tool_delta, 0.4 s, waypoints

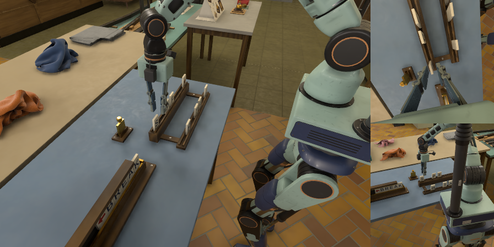R -85 473 622, -1 100 0, 95 1 -32, 26. Base. Camera 612, 2 66 75, 100 -2 0

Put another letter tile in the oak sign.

R648491498499501500500 B500500500
